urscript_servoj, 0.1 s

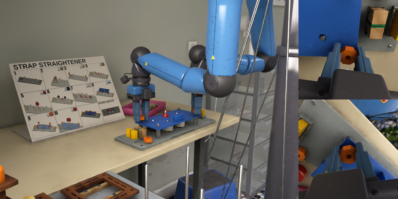R joints -48 -20 123 0 -103 -168, 231 -45 59, 0 0 -100, -59 80 0, 27. L joints -13 -7 113 0 -105 168, 378 146 58, 0 0 -100, 42 91 0, 27. Torso joints 686. Base. Camera -185 1143 404, 46 -86 -24, -88 -47 0
servoj([-0.8460, -0.3512, 2.1548, 0.0016, -1.8027, -2.9319]) # right
rq_move(182) # right
servoj([-0.2324, -0.1292, 1.9674, -0.0023, -1.8357, 2.9346]) # left
rq_move(182) # left
set_torso([0.686])
set_base([0.000, 0.000, 0.0000])

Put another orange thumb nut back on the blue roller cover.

servoj([-0.8453, -0.3511, 2.1478, 0.0016, -1.7958, -2.6273]) # right
rq_move(255) # right
servoj([-0.2310, -0.1295, 1.9604, -0.0011, -1.8284, 2.6282]) # left
rq_move(255) # left
set_base([0.000, 0.000, 0.0002])
